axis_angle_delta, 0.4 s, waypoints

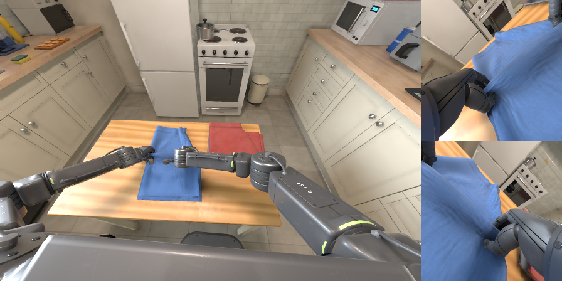R 492 148 14, 2 1 -100, 100 7 2, 14, tips 13 29 103, 17 54 105, 3 56 104, -11 53 102, -24 54 92. L 479 333 14, 2 0 -100, -100 -6 -2, 6, tips 15 -41 97, 17 -59 104, 3 -61 104, -10 -66 102, -24 -68 92. Base. Head 4 52. Camera 127 6 643, 61 4 -79, 7 -100 0

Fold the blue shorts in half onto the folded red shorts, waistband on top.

right position: -0.1 0.0 -0.4; rotation: -0.36 0.93 -0.07 0.4; gripper: 4.9; thumb: -0.1 -2.2 0.2; index: 0.1 1.6 0.1; middle: 0.0 1.5 0.1; ring: 0.0 1.6 0.1; little: 0.0 1.7 0.0
left position: -0.1 0.0 -0.3; rotation: 0.04 1.00 -0.01 0.3; gripper: 4.8; thumb: -0.2 3.4 0.8; index: 0.1 -1.2 0.1; middle: 0.0 -0.9 0.2; ring: 0.0 -0.4 0.0; little: 0.0 -0.3 0.0
head: -0.1 0.0
